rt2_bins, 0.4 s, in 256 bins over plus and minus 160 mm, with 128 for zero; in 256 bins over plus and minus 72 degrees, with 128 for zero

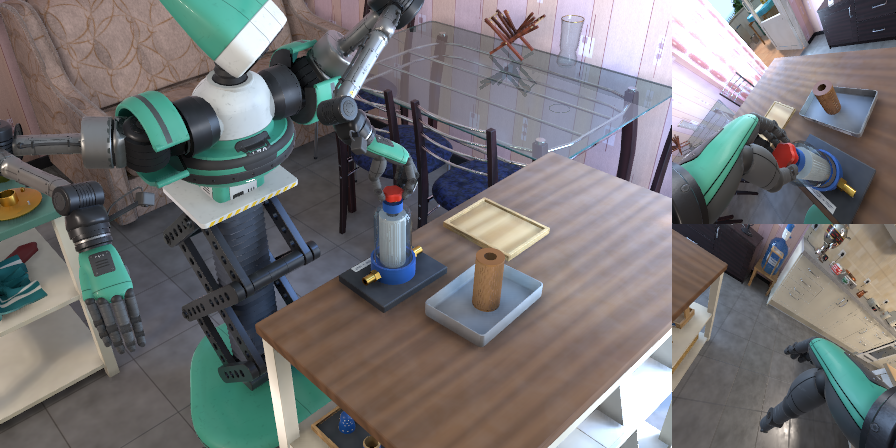R 370 -450 210, 0 1 -100, 97 -25 0, 96, tips 15 -12 123, 21 106 124, 4 106 125, -13 107 122, -28 104 102. L 423 124 230, -1 0 -100, -49 -87 0, 34, tips 17 -25 124, 22 -72 125, 4 -75 125, -13 -69 122, -27 -71 109. Base. Camera 1259 -701 968, -64 52 -57, 65 76 -5

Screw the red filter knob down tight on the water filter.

0 128 128 128 128 128 128 0 128 128 128 128 128 128 128 128 128 128 128 128 128 128 128 126 127 128 128 128 54 204 126 136 133 128 123 130 128 126 129 128 128 128 128 128 128 128 128 128
